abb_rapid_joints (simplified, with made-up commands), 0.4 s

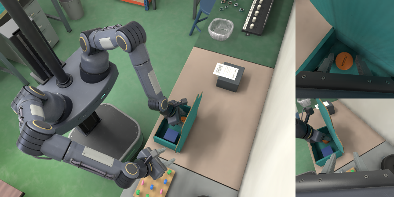R joints 3 56 10 68 28 48 87, 645 -23 192, 19 74 -64, 97 -25 0, 46. L joints -15 58 -14 96 100 -31 119, 573 209 39, 39 34 -86, 66 -75 0, 57. Torso joints 578. Base. Camera 851 -248 1179, -38 34 -86, 79 61 -10
T_ROB_R: MoveAbsJ [2.8,55.7,9.8,67.6,27.7,47.6,86.8], v10, fine, tool0;
T_ROB_R: g_MoveTo 45.5;
T_ROB_L: MoveAbsJ [-15.1,58.3,-13.9,96.0,99.8,-30.8,119.4], v10, fine, tool0;
T_ROB_L: g_MoveTo 57.5;
Set_torso [578.5];
Set_base [0.0,0.0,0.0];

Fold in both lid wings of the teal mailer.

T_ROB_R: MoveAbsJ [1.7,58.1,10.2,68.0,28.2,44.3,86.1], v80, fine, tool0;
T_ROB_L: MoveAbsJ [-14.0,46.3,-12.4,103.2,98.3,-28.0,110.1], v200, fine, tool0;
T_ROB_L: g_MoveTo 45.6;
Set_base [0.1,0.2,0.0];
